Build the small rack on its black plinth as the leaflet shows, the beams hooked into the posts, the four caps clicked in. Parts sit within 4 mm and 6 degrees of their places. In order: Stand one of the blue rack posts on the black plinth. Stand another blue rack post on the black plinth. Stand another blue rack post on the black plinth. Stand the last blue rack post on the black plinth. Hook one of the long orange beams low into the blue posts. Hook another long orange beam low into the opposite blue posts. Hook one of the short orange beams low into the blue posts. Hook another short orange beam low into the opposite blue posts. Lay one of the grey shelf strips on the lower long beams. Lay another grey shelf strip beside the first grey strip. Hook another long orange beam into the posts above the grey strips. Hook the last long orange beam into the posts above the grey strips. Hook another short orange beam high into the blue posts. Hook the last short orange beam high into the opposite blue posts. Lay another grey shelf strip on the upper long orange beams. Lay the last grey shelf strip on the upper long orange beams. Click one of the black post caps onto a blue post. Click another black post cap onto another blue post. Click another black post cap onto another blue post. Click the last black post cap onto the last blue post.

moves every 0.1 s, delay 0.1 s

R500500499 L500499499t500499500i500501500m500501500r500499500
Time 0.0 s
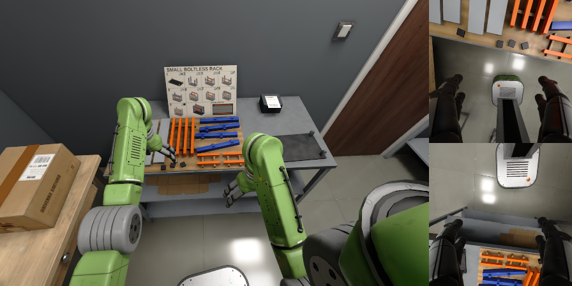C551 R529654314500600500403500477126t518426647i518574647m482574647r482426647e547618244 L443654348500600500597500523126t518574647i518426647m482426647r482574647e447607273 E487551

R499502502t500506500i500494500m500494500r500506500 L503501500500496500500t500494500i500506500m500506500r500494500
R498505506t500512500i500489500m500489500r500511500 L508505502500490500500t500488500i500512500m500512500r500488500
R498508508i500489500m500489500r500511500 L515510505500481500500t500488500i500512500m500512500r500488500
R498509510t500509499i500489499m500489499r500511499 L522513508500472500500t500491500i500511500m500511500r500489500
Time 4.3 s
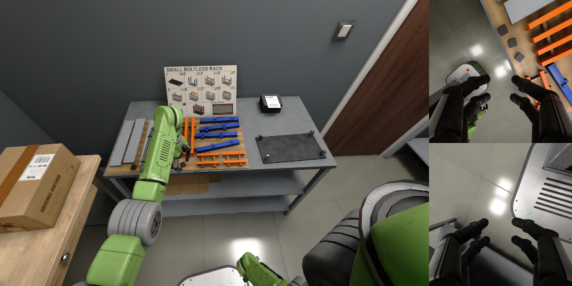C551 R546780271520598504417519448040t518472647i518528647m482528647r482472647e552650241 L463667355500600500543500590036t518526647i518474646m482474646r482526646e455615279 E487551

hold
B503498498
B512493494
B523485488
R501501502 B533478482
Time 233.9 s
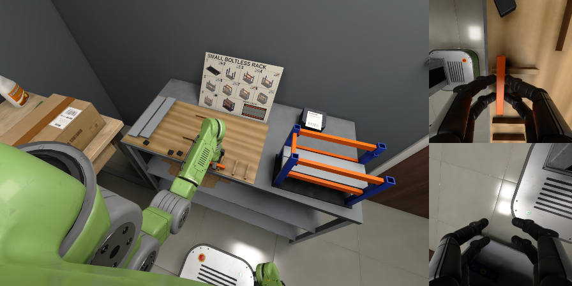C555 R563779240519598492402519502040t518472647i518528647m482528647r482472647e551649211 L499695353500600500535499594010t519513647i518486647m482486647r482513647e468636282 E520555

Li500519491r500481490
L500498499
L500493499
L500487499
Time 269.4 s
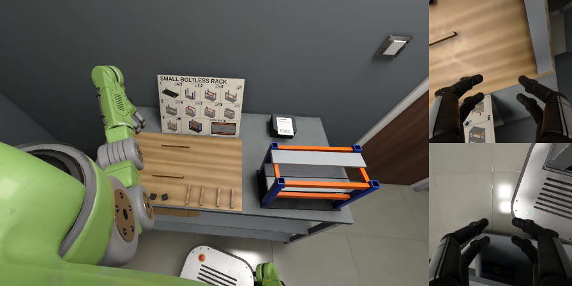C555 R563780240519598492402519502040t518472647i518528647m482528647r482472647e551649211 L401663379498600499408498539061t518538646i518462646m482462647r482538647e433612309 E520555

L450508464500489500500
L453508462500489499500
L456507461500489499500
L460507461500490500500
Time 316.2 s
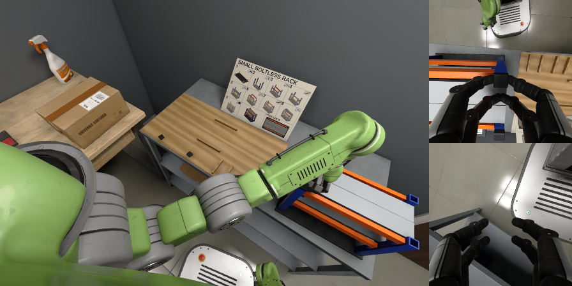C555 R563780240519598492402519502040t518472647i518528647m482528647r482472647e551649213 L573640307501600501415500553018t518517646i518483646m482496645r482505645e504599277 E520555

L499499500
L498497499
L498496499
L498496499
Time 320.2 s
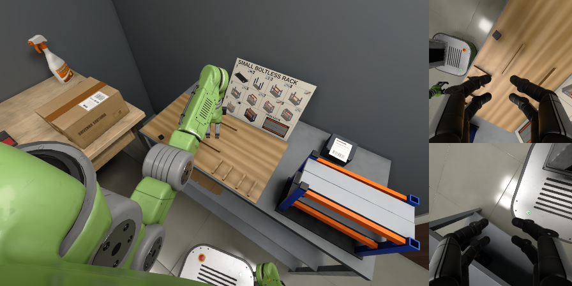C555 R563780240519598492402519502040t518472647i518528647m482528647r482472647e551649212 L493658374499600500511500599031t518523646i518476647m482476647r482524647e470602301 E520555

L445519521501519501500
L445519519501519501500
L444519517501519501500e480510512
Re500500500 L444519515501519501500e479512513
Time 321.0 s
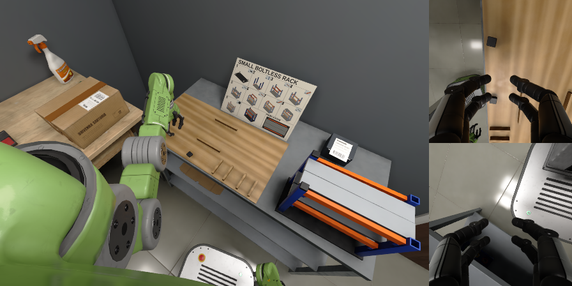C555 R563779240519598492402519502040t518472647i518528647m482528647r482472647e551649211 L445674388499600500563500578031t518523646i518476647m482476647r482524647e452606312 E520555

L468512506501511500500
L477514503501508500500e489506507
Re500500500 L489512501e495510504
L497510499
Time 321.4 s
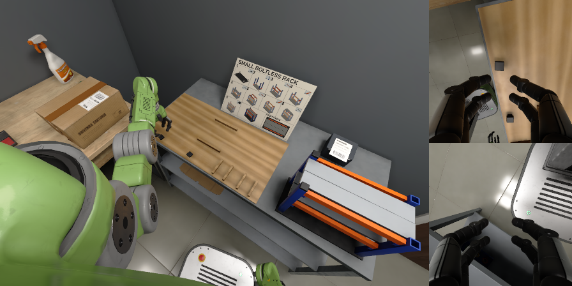C555 R563779239519598492402519502040t518472647i518528647m482528647r482472647e551649211 L432680391500600500574500568031t518523646i518476647m482476647r482524647e447608316 E520555

L501505499
hold
L501499499
hold
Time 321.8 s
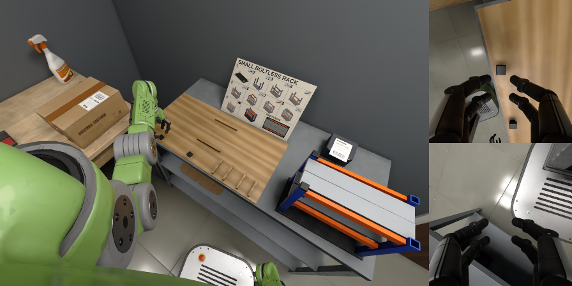C555 R563780240519598492402519502040t518472647i518528647m482528647r482472647e551649212 L432683391500600500574500568031t518523646i518476647m482476647r482524647e447609315 E520555

hold
hold
L501499499
L502499499
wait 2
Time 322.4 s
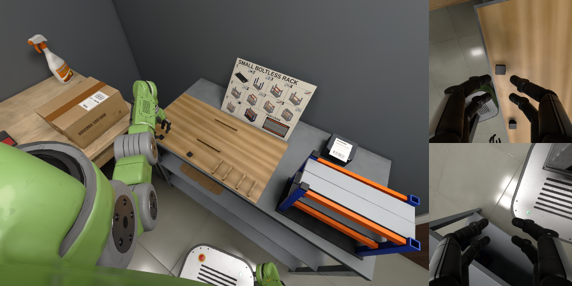C555 R563780240519598492402519502040t518472647i518528647m482528647r482472647e551649212 L432683391500600501574500568031t518523646i518476647m482476647r482524647e447609315 E520555

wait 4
L501506498
L500514499499501500500
L500518499
L500519499
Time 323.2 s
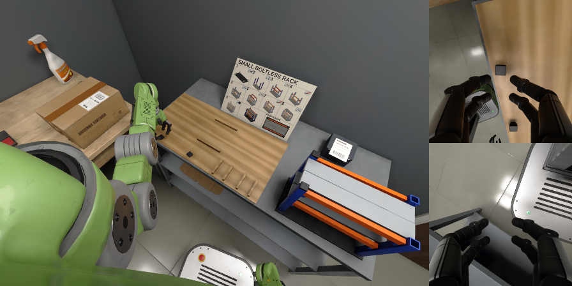C555 R563780240519598492402519502040t518472647i518528647m482528647r482472647e551649212 L432687391500600499574500567031t518523646i518476647m482476647r482524647e447610317 E520555

L500518499
L500515499
L500512499
L501510498
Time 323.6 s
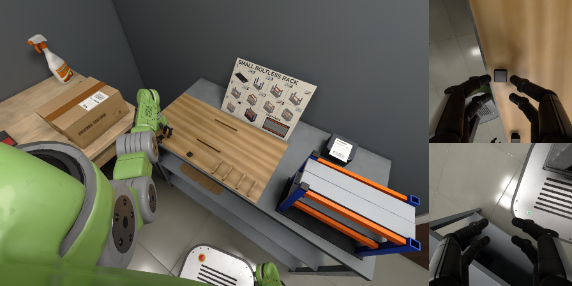C555 R563780240519598492402519502040t518472647i518528647m482528647r482472647e551649211 L432696391500600499574501567031t518523646i518476647m482476647r482524647e446612318 E520555

L500505499
hold
hold
hold
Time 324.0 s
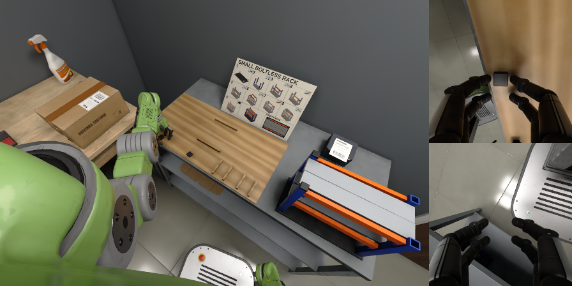C555 R563780240519598492402519502040t518472647i518528647m482528647r482472647e551649211 L432698391500600500574500567031t518523646i518476647m482476647r482524647e446613318 E520555

Lt500496500i500505500m500506500r500495500
hold
Lt500496500i500505500r500495500
Lt500496500i500505500m500506500r500495500
Lt500496500i500505500m500506500r500495500
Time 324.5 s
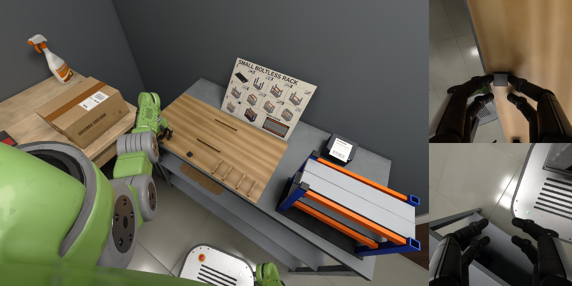C555 R563780240519598492402519502040t518472647i518528647m482528647r482472647e551649211 L432698391500600500574500567024t518520646i518480647m482482647r482519647e446613318 E520555

Lt500501500i500501500m500506500r500495500
Lt500501500m500506500r500494500
Lm500506500r500494500
Lm500506500r500494500
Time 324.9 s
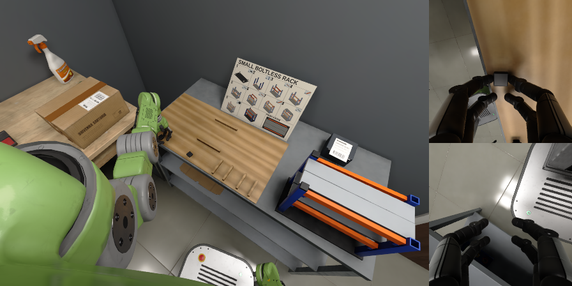C555 R563780240519598492402519502040t518472647i518528647m482528647r482472647e551649212 L432698391500600500574500567023t518520647i518481647m482488647r482513647e446613318 E520555

Lm500506500r500494500
Lm500505500r500494500
Lt500498499i500503499m500502499r500498499
Lt500488496i500517494m500515492r500485492
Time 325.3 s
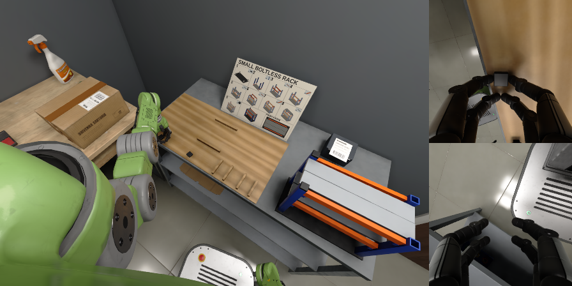C555 R563780240519598492402519502040t518472647i518528647m482528647r482472647e551649212 L432698391500600500574500567021t518519646i518482647m482495647r482507646e446613318 E520555

Lt500478491i500531485m500529481r500472482
Lt500472486i500539477m500536473r500464474
Lm500535474
L501495499t500473486
L501489499m500535475
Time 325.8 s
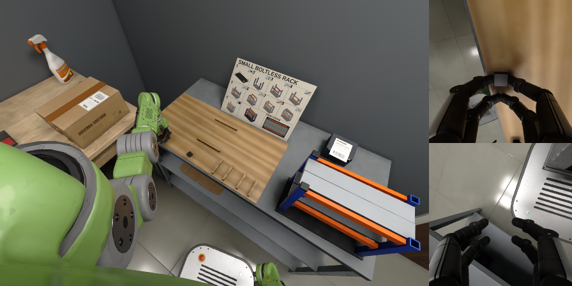C555 R563780240519598492402519502040t518472647i518528647m482528647r482472647e551649211 L432697391500600500574500567018t518517646i518483646m482496645r482506645e446613318 E520555

L501483499
L501477499
L504471499
L509466501500502500500
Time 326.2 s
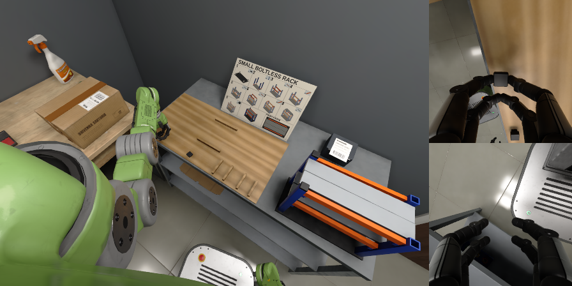C555 R563780240519598492402519502040t518472647i518528647m482528647r482472647e551649211 L433688391500600500574500567018t518517646i518483646m482496645r482506645e447611316 E520555

L522467505500506499500
L538474510500510498500
L550478512500513498500
L557479510500514497500
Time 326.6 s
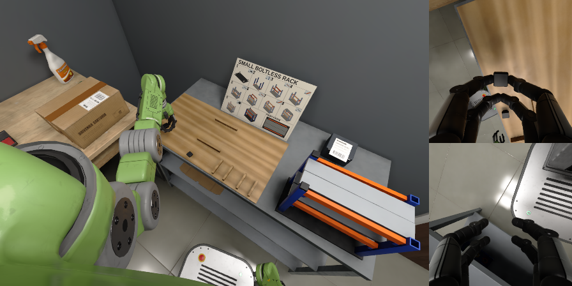C555 R563780240519598492402519502040t518472647i518528647m482528647r482472647e551649212 L448676395502600500583498556018t518517646i518483646m482496645r482506645e453606318 E520555

L558477506500514497500
L557476502500514497500e523492505
L554477499500514497500e522493503
L549479496500512498500
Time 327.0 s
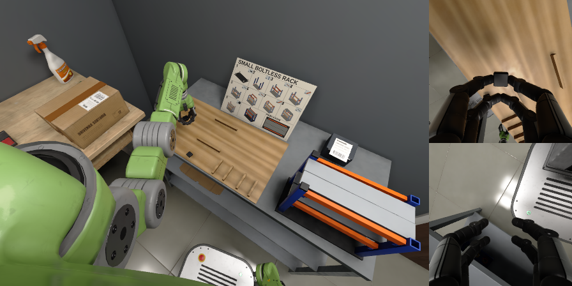C555 R563780239519598492402519502040t518472647i518528647m482528647r482472647e551649211 L473666397506600500593495537018t518517646i518483646m482496645r482506645e463602320 E520555

L541482495500510498500
L532485495500508498500
L524488495500506498500
L518491496500504499500
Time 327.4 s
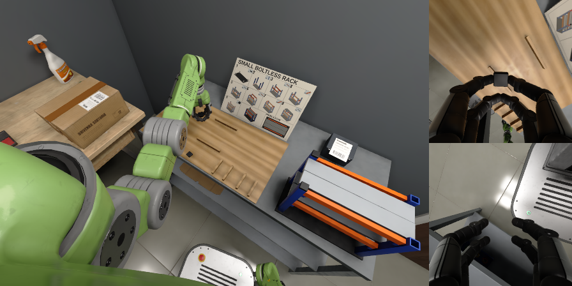C555 R563780240519598492402519502040t518472647i518528647m482528647r482472647e551649211 L488660395508600499597493525018t518517646i518483646m482496645r482506645e469599320 E520555

L511495497500503499500
hold
hold
hold
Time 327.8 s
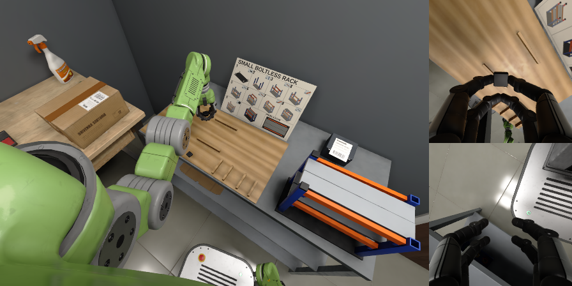C555 R563780240519598492402519502040t518472647i518528647m482528647r482472647e551649211 L491659395508600499597492523018t518517646i518483646m482496645r482506645e470599320 E520555

hold
hold
L499499498
hold
hold
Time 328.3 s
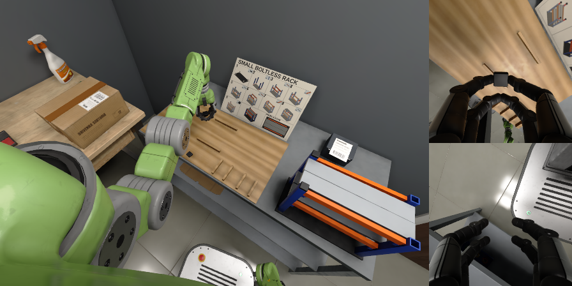C555 R563780240519598492402519502040t518472647i518528647m482528647r482472647e551649211 L490659395508600499597492523018t518517646i518483646m482496645r482506645e470599320 E520555

hold
B500497498
B498488492
B496476484
B494464475
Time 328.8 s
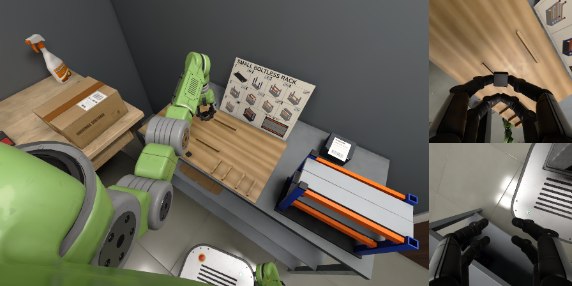C555 R564779239520598492402520502040t518472647i518528647m482528647r482472647e555649209 L491659394509600498597491523018t518517646i518483646m482496645r482506645e475599318 E520555

B493455469
B491448464
B490443461
B490443461
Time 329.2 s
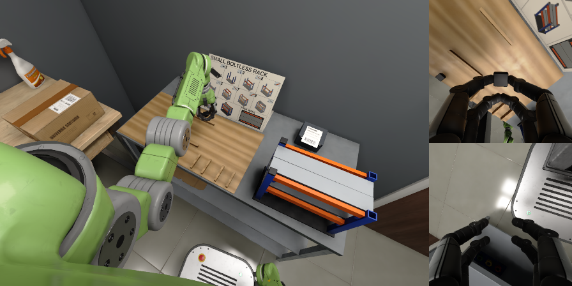C555 R563780239519598492402519502040t518472647i518528647m482528647r482472647e554649208 L491659394508600499597492523018t518517646i518483646m482496645r482506645e475599318 E520555

B491446463
B492452466
B493459472
B495470479
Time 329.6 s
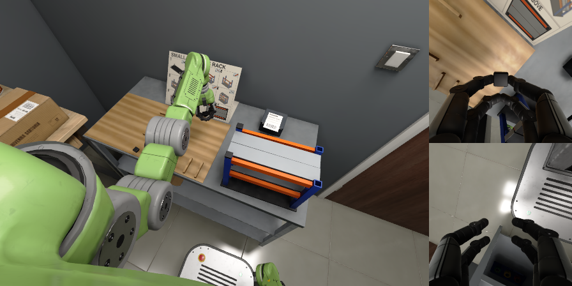C555 R562780240519598492402519502040t518472647i518528647m482528647r482472647e551649210 L490658395508600499597492523018t518517646i518483646m482496645r482506645e471599319 E520555

B497482487
hold
hold
hold
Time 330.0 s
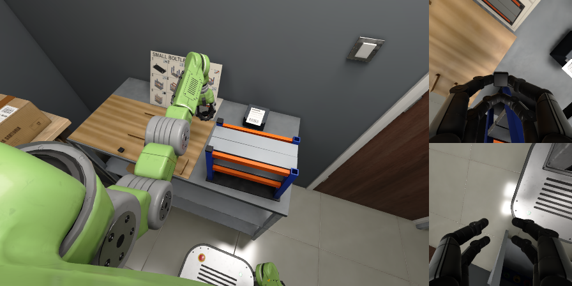C555 R561780240519598492402519502040t518472647i518528647m482528647r482472647e549649212 L489658395508600499597492523018t518517646i518483646m482496645r482506645e468599321 E520555

hold
hold
L503498497
hold
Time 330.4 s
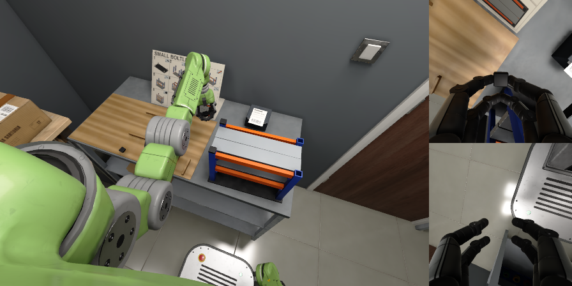C555 R563780239519598492402519502040t518472647i518528647m482528647r482472647e551649211 L491659395509600499597492523018t518517646i518483646m482496645r482506645e471599319 E520555

hold
hold
L506497498500501500500
L517494495500503500500
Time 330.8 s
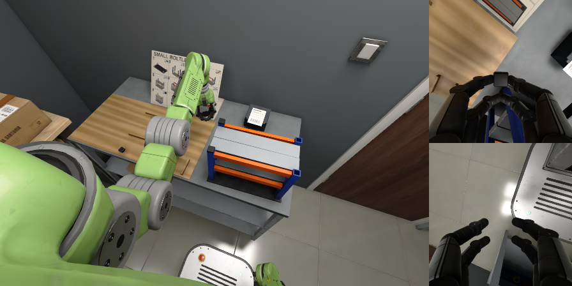C555 R563780240519598492402519502040t518472647i518528647m482528647r482472647e551649211 L490659395508600499597492523018t518517646i518483646m482496645r482506645e471599320 E520555

L530490491500505501500
L541486488500506501500
L550483485500508501500
L555482481500509501500
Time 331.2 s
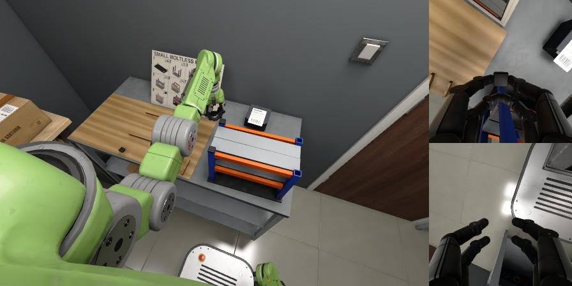C555 R563780240519598492402519502040t518472647i518528647m482528647r482472647e551649211 L505654391507600498599493515018t518517646i518483646m482496645r482506645e479596318 E520555

L556481478500509501500e529494494
L555481476500509501500e529493493
L553481473501509501500e529490491
L552481470500509501500e528488489
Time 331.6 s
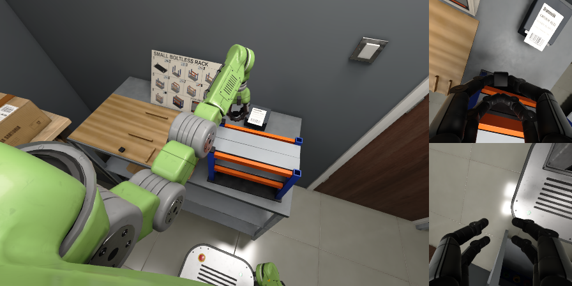C555 R563779240519598492402519502040t518472647i518528647m482528647r482472647e551649211 L529646382505600498600495501018t518517646i518483646m482496645r482506645e491592315 E520555

L550481468500509501500
L549481466501509501500
L548482463501509501500
L546481462500509501500
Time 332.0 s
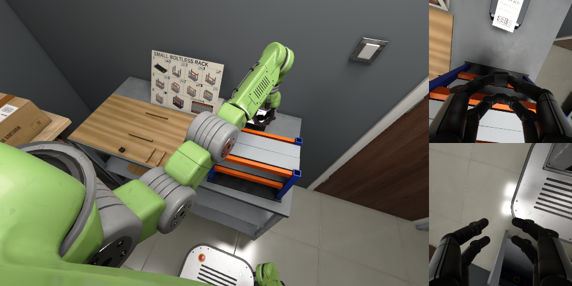C555 R562780240519598492402519502040t518472647i518528647m482528647r482472647e551649211 L552638368502600499599498487018t518517646i518483646m482496645r482506645e503587309 E520555

L541482462500508501500e525492486
L537484462500507500500
L531486466501507500500
L525489471501506500500
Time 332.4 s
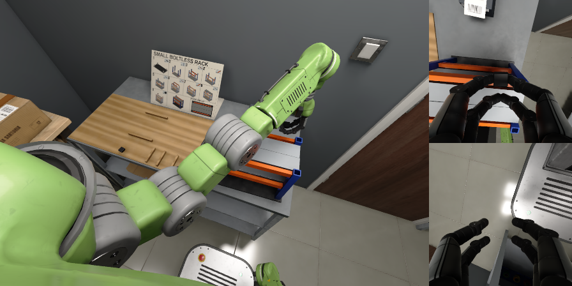C555 R562779240519598492402519502040t518472647i518528647m482528647r482472647e550649211 L570631352500600499597499475018t518517646i518483646m482496645r482506645e512583302 E520555

L517500479500504500500
L510510487500502500500
L503514494500501500500
L500512498
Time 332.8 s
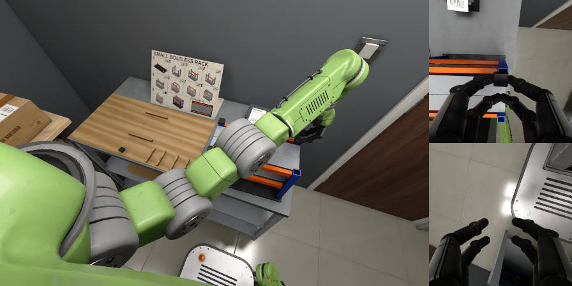C555 R562779240519598492402519502040t518472647i518528647m482528647r482472647e550649211 L577632344499600500595501470018t518517646i518483646m482496645r482506645e516584299 E520555

L498506499
L498501499
hold
hold
